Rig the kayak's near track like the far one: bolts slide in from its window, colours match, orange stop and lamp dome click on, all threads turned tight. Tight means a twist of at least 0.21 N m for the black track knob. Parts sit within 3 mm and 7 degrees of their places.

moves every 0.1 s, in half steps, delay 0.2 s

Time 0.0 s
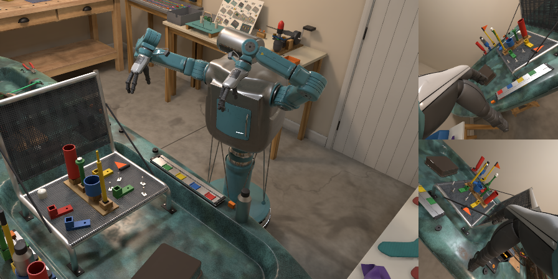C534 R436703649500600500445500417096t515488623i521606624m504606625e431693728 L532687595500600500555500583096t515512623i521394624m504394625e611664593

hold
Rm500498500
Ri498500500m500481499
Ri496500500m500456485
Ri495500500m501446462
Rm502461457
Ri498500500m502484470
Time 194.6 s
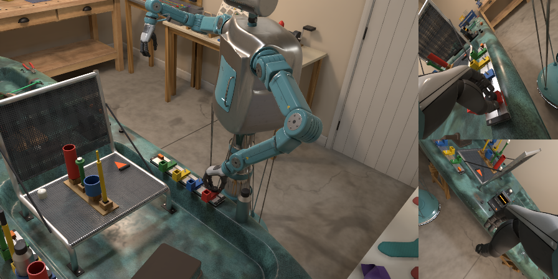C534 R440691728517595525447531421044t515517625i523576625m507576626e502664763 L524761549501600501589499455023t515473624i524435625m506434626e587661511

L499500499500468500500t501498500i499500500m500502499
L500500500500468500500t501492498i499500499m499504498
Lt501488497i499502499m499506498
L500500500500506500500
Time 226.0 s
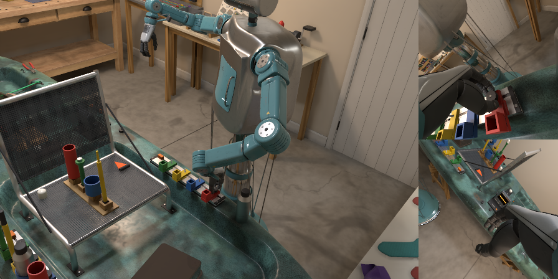C534 R440691728517595526447531421044t515517625i523576625m507576626e502664763 L523761549500600500449500414019t517472624i524437625m506439625e562673513

L504500498500562500500t495476491i499513496e462508509
L503500497499562499500t493476491
L503500497499558499500
L503500497500536500500
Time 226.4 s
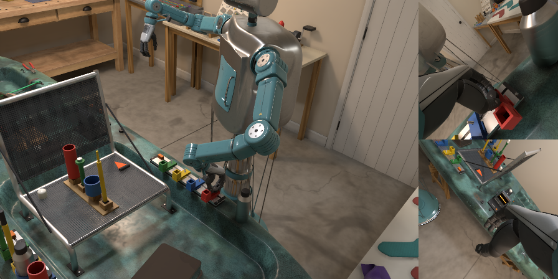C534 R440692728517595525447531421044t515517625i523576625m507576626e502664763 L523761549500600501417500444018t522471624i523436625m506440625e555676515

L503500497500514500500t491476491m500509496
hold
Lt489477491
Lt492482494i498510497m500507497
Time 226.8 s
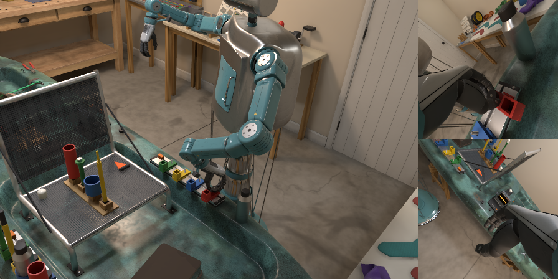C534 R440691728517595525447531421044t515517625i523576625m507576626e501664763 L523761549500600500405500469018t522471624i524436625m505440625e551677516

L503500497500498500500t497494499i499503499m500502499
L503500497500488500500t500501500i500499500m500499500
L503500497500462500500t500501500i501499500
L503500497499436499500t500501500i501498500m500498500
L501500499500424500500t500501500i500497500m500498500
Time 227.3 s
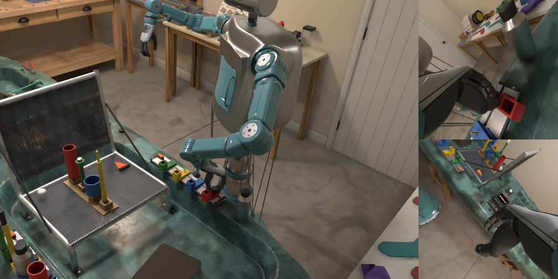C534 R440691728517595525447531421044t515517625i523576625m507576626e502664763 L523761549500600500407500462021t523473624i524435626m505439625e552677516

L500500497500420500500t500503500i500496500m500494500
L501500496500418500500t498503500m501493500
L501502496500424500500t497503500
L500500497500452500500t496503500
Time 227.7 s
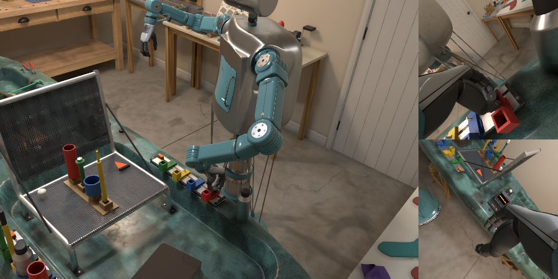C534 R440692728517595525447531421044t515517625i523576625m507576626e502664763 L523761549501600500440500420027t519475624i524431625m505435625e562673513

Lt496502500
Lt497502500
L497500500501498501500t498497500i499503500m500502500
Lt499495500i499506500m500504500
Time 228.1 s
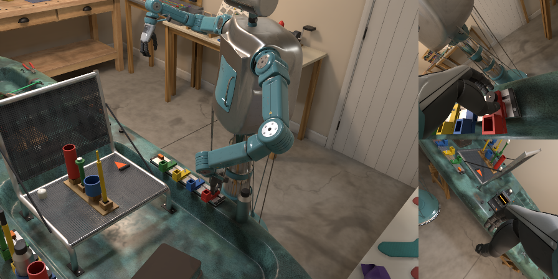C534 R440691728517595525447531421044t515517625i523576625m507576626e502664763 L524761549501600500465500406031t516477624i524431625m506431625e565671512

L500502500500500500500t500495500m500504500
Lt501495500i500506500m500504500
L501500501t501500500i500501500m500504501
Lm500504501
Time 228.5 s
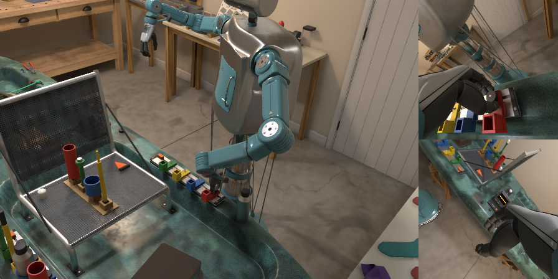C534 R440691728517595525447531421044t515517625i523576625m507576626e502664763 L523761549500600500466500406024t515474624i523435626m506434625e566671512

Lm500502500
Lt501483496i499509498m500506497
Lt503472491i498515495m500511494
Lt503474492i498513496m500510495
L500500500500504500500t503472490i498514495m499511495
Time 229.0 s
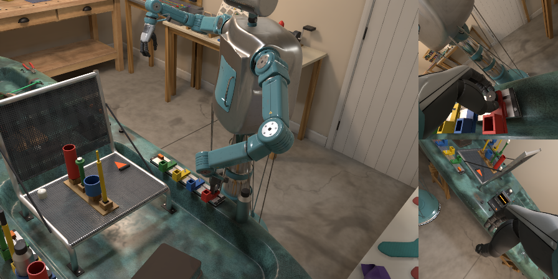C534 R440691728517595525447531421044t515517625i523576625m507576626e501664763 L523761549500600500466500406020t515472624i524438626m506438625e566671512

L500500500500522500500t503471489m499512494
L500500500500544500500e471510506
L501500501500552500500t503469488i497516494m500513494
L503500500500550500500t501466485i497518493m500514493
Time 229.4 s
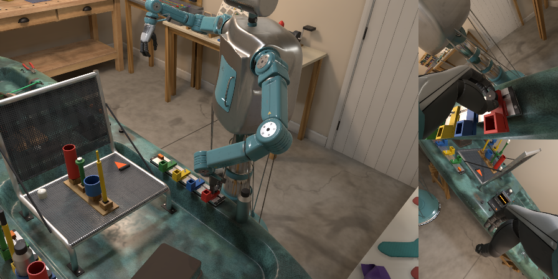C534 R440691728517595526447531421044t515517625i523576625m507576626e501664763 L523761549500600500451500413018t517472624i524438626m506439624e562673513

L504500498500548500500t499463483i497521492m500514493
L503500497499546499500
L504500496499544499500t495463483
L504500496500538500500t493464483
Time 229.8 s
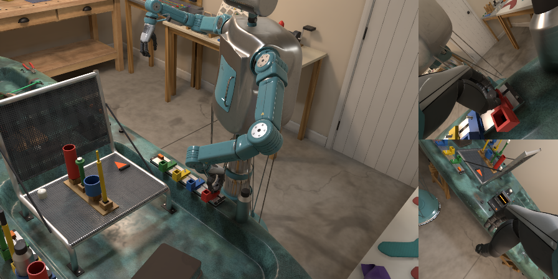C534 R440692728517595525447531421044t515517625i523576625m507576626e502664763 L523761549500600500426500432017t523471624i524437626m506441624e558675514

L504500496500524500500
Lt491465484
hold
Lt490465484i496519492
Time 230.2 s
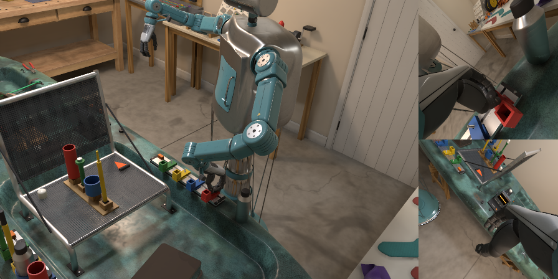C534 R440691728517595526447531421044t515517625i523576625m507576626e501664763 L523761549500600500414500450016t524470624i525438626m506440624e554677515

hold
Lt489465484
Lt496473490i497514495m500511495
L500500500500498500500t496490498i499505499m500504499
L500500500500488500500t500501500i501500500m500499500
L500500500500460500500t500501500i501499500
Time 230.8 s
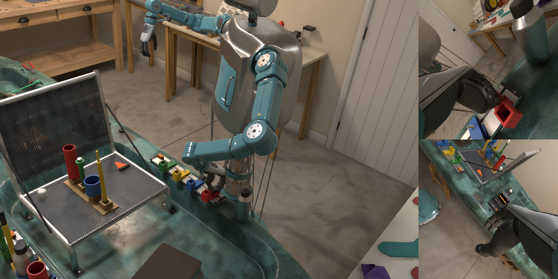C534 R440691728517595525447531421044t515517625i523576625m507576626e502664763 L523761549500600500414500449017t523471624i524438626m506439624e554676515

L500500500500430500500t500501499i500498499m500498499
L500500500500414500500t500501500i499498500m500498500e544474483
L499500501500418500500t499504500i499494500m500495500
L500500500500448500500t495504500m500494500
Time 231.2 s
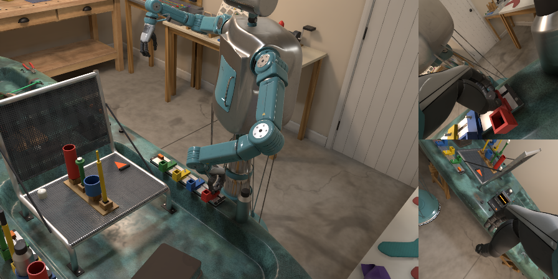C534 R440691728517595525447531421044t515517625i523576625m507576626e502664763 L523761549500600500438500421022t523473624i525436625m506436624e559675514

Lt494502500m501496501
Lt495500500
L500500500500500500500t496497500i500504499m501502500
L500500500t498495500i500506500m500505500
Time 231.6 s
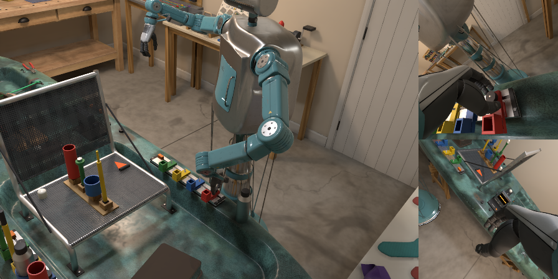C534 R440691728517595525447531421044t515517625i523576625m507576626e502664763 L523761549501600500466500406031t518476624i524431626m506430625e565671512

Lm500505500
Lt499501500i500505500m500505500
Li500506500m500505500
Lt500493499i499504499m500503499
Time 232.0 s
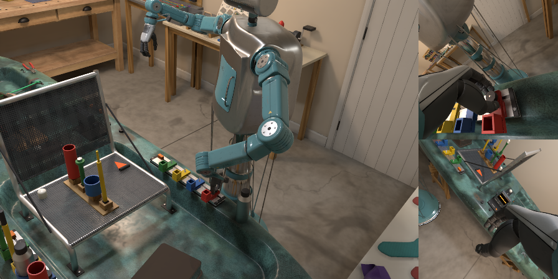C534 R440691728517595525447531421044t515517625i523576625m507576626e502664763 L523761549501600500466500406024t516474624i524436626m507435626e565671512

Lt502477493i498509496m499508496
L499500499t504464486i497515494m499514493
L500500500500502500500t505462483i497517493m499516492
L499498501500516500500i497519493m499517492
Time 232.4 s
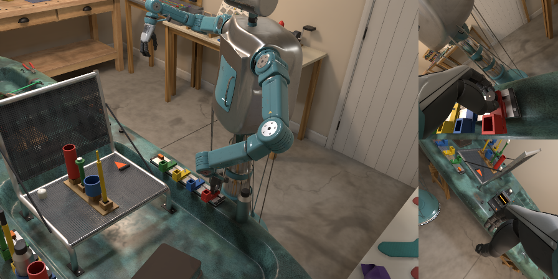C534 R440691728517595526447531421044t515517625i523576625m507576626e502664763 L523761548501600500466500406019t515472624i524438625m506437625e565671512

L499498501500528500500
L499498501500526500500t504464484
L501500501500518500500i497520492
L501500501500514500500
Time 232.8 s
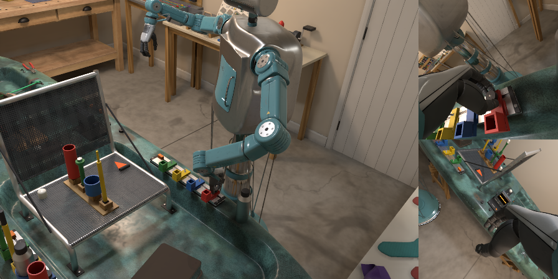C534 R440691728517595526447531421044t515517625i523576625m507576626e502664763 L523761549501600500452500412018t518471624i524438626m506438625e562673513

L501498501500512500500
L501498501500512500500
L503500500500514500500t499464484
L503500500500514500500
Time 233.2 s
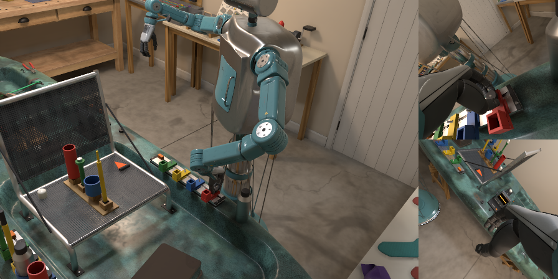C534 R440691728517595526447531421044t515517625i523576625m507576626e502664763 L523761549500600500444500417018t520471624i524438625m505439624e561673513

L503498500500512500500
L501498499500512500500
L501500499500514500500t497464484m500514493
L503500500500514500500
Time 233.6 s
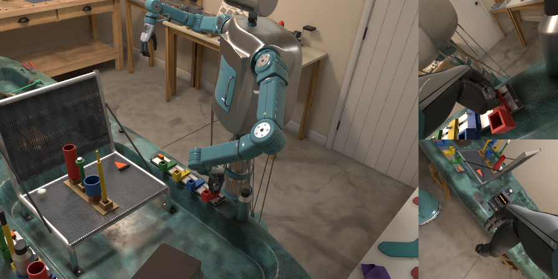C534 R440691728517595525447531421044t515517625i523576625m507576626e502664763 L523761549500600500437500422017t521471624i524438626m505440624e560674513

L501498499500514500500t495464484
L501498499500514500500
L501500499499514499500
L503500500500514500500t493465484
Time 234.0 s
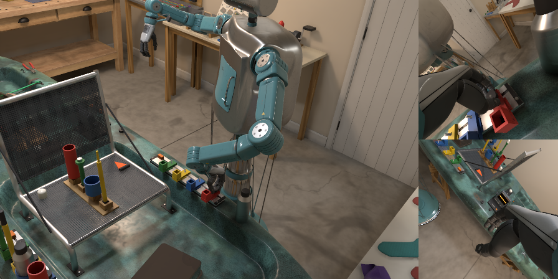C534 R440691728517595525447531421044t515517625i523576625m507576626e502664763 L523761549500600500431500428017t521471624i524437626m505440624e558675514

L503498500500514500500
L501498501500514500500
L501500501500516500500t491465484
L501498501500516500500
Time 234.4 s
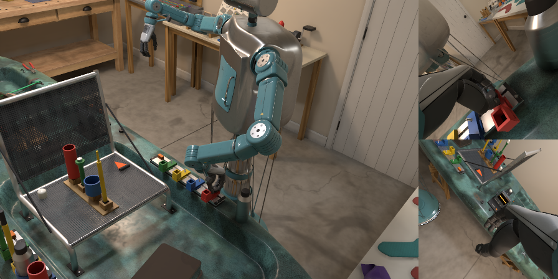C534 R440691728517595526447531421044t515517625i523576625m507576626e502664763 L523761549500600500425500434016t522470624i525438625m504440624e557675514

L501498501501514499500
L501500501501514499500
L501498501500516500500t489465484
L503498500500516500500
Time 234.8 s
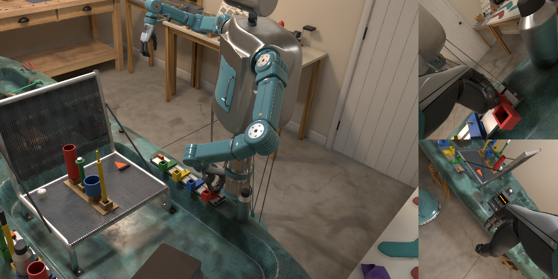C534 R440691728517595526447531421044t515517625i523576625m507576626e502664763 L523761549501600500418501442016t522470624i525438625m504440624e555676515

L503500500500514500500
L501500501500510500500t488465483
hold
Lt487465483
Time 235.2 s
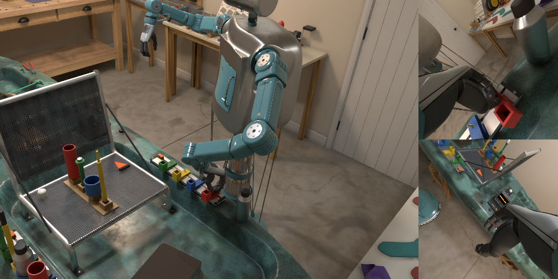C534 R440691728517595525447531421044t515517625i523576625m507576626e502664763 L523761549501600500414501449016t522470624i525438625m504440624e554677516

hold
hold
L501498501500498500500t493482494i498510497m501507497
L501498501500490500500t501500500i500501500m500501500
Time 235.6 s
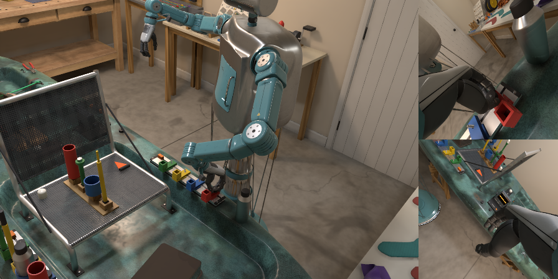C534 R440691728517595525447531421044t515517625i523576625m507576626e502664763 L523761548501600500414501449016t521470624i525438625m504440624e554677516

L501500501500460500500t500501500i500499500m500499500
L501500501500430500500t499501500i500499500m500498500
L500500500500416500500t499500500i500498500m500498500
L500500500500418500500t500501500i500497500m500498500e547470483
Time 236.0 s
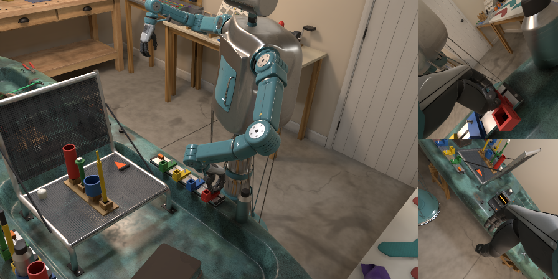C534 R440691728517595525447531421044t515517625i523576625m507576626e502664763 L523761549501600500432500426022t521474624i525436626m504438625e559675514

L500500500500448500500t499503499i499494499m501494500
L499498499500480500500t496503499m502494500
Lt496501500i499497500
L500500500t496497500i499503500m502502500
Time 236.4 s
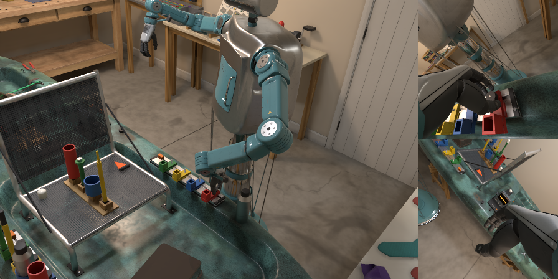C534 R440691728517595525447531421044t515517625i523576625m507576626e502664763 L523761549501600500466500406030t519476624i524431625m505432625e565671512

Lt497496500m501504500
Lt498496500i500505500m500504500
Lt499501500i500504500m500504500
Li500504500m500504500
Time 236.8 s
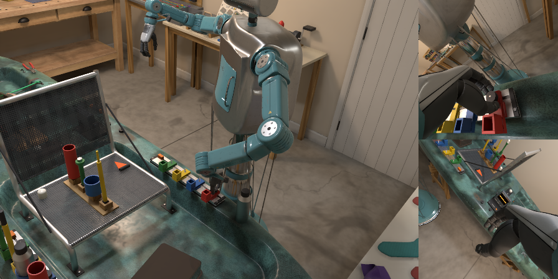C534 R440691728517595525447531421044t515517625i523576625m507576626e502664763 L523761549501600500466500406025t515474624i524434625m506435625e565671512

Li500505500m500499500
Lt500499500i500499500m500501500
Lt501484496i499505498m500507497
Lt502473492i498511496m499513495
Lt502477493m499511495
Lt502475492i498512496m499512495
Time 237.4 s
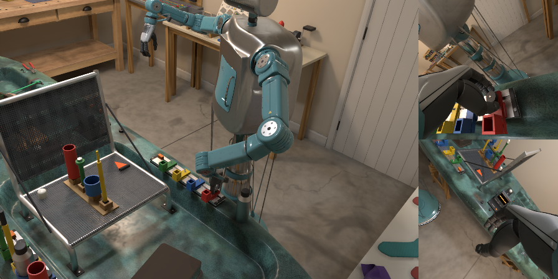C534 R440691728517595525447531421044t515517625i523576625m507576626e502664763 L523761549501600500466500406022t515474624i524437625m507437625e565671512

hold
L499500501500504500500
L499500501501524501500
L499500501501540501500t502474490i498513495m500513494
L499500501500532500500t501470488i498515494m500514493
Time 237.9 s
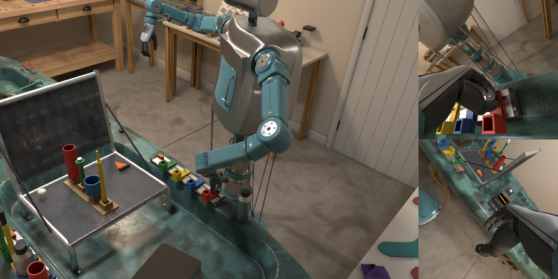C534 R440691728517595526447531421044t515517625i523576625m507576626e502664763 L523761549501600500463500407020t516472624i523438625m506437625e565671512

Lt500467486i498516494m499515493
Lt499466485i497518493m499516492
L501500501500504500500
L501500501500520500500
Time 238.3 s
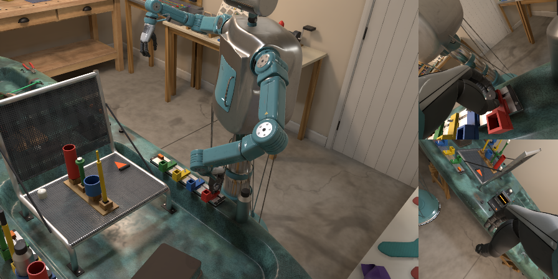C534 R440691728517595526447531421044t515517625i523576625m507576626e502664763 L523761549501600500447500415019t518472624i524438625m505438624e561673513

L501500501500534500500
L501500501500526500500
hold
Lt495467485m500514493
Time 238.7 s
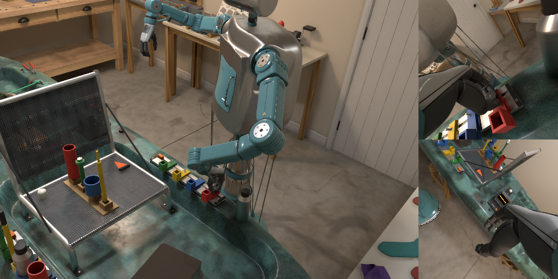C534 R439692728517595525447531421044t515517625i523576625m507576626e502664763 L523761549500600500434500425018t520471624i523437625m506440624e559675514

L501500499500504500500
L501500499500520500500
L501500499500536500500
L501500499500528500500t493467485
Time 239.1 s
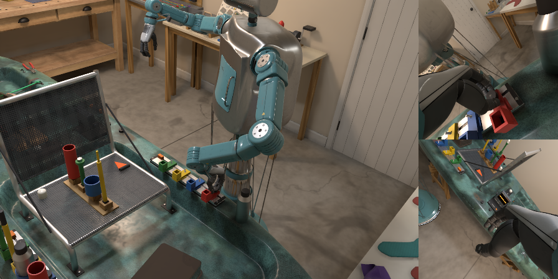C534 R440691728517595525447531421044t515517625i523576625m507576626e502664763 L523761549500600500432500427018t521471624i523437625m506440624e558675514

hold
Lt490467485m500512494
L501498499500504500500
L501498499500522500500
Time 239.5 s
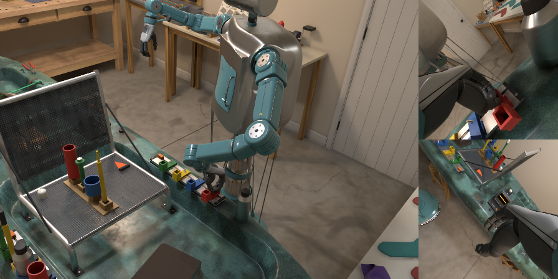C534 R440692728517595525447531421044t515517625i523576625m507576626e502664763 L523761549500600500422500438017t522471624i523437625m506440624e556676515

L501500499500536500500t489467485
L503500497499528499500
Lt488467485
L503500497500504500500
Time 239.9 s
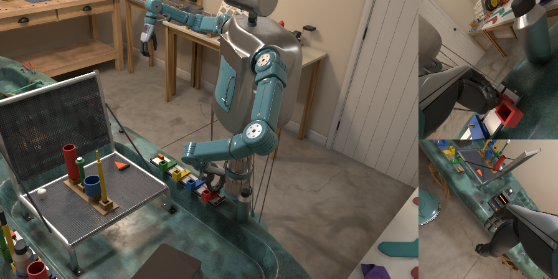C534 R440692728517595525447531421044t515517625i523576625m507576626e502664763 L523761549500600500413501450017t522471624i523437625m506440624e554677516

Lt487467485
hold
Lt486467485
hold
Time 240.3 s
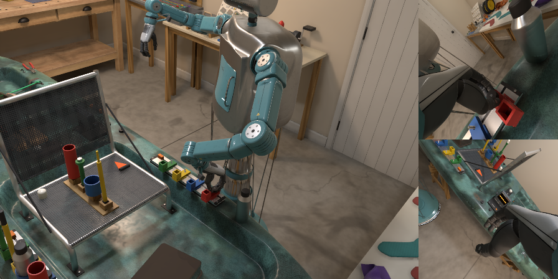C534 R440691728517595525447531421044t515517625i523576625m507576626e502664763 L523761549500600500412501452017t522471624i523437625m506440624e553677516

hold
R501498499499506501500t500501500i500499500m500499500 Lt493482494i500510497m500506497
R498496496499512501500 L501496499t501500500i500500501m500501500
R495498490497522503500 L503484497t501501500i500499500m500499500
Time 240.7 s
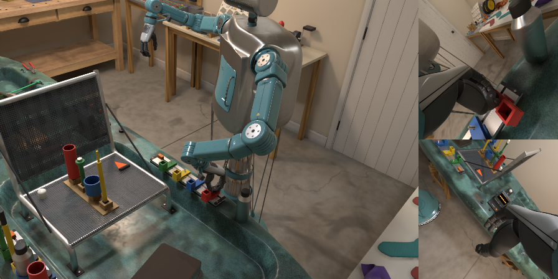C534 R440691728517595525445530422043t515518625i523576625m507576626e502664763 L523761549500600500412501452018t521471624i523437625m506440624e553677516

R492502482495528503500 L503470497t500501500i499499500m500498500
R487512472495534503500 L500462497500496500500t499501499i499498499m500498499
R484522464496536504500 L497464500499488501500t499502500i500496500m500496500
R478530456497536506500 L497466497497478503500t496508500i501491500m500489501
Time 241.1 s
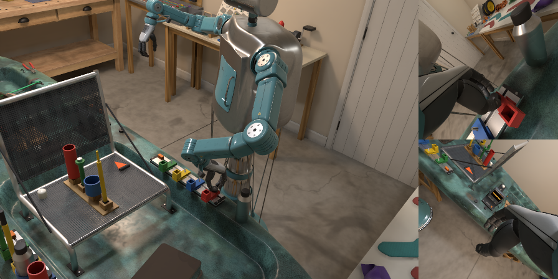C534 R438692725519596519433527431042t515518625i523575625m507575626e502665763 L523757549501600500412501453022t522473624i523435626m506438624e554675515

R476536449497536506500 L497464495499470504500t495507501
R474542445496538507500 L495464488499466504500m500493501
R474548442496538507500 L492462485497464503500t497501500
R473552438496536507500 L492462482497464503500t498500500
